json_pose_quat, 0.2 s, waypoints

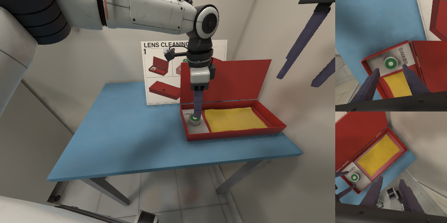R 438 -209 273, 11 -11 -99, -53 -85 4, 46. L 494 -19 97, 1 -14 -99, 100 8 0, 64. Base. Camera 151 19 379, 71 16 -68, 22 -97 0
{"right": {"position": [0.438, -0.209, 0.273], "rotation": [0.038, 0.959, -0.272, 0.067], "gripper": 0.046}, "left": {"position": [0.494, -0.019, 0.097], "rotation": [0.052, 0.676, 0.734, -0.047], "gripper": 0.064}, "base": [0.000, 0.000, 0.000]}

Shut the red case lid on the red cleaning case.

{"right": {"rotation": [0.038, 0.959, -0.272, 0.066]}, "base": [0.001, 0.000, -0.003]}
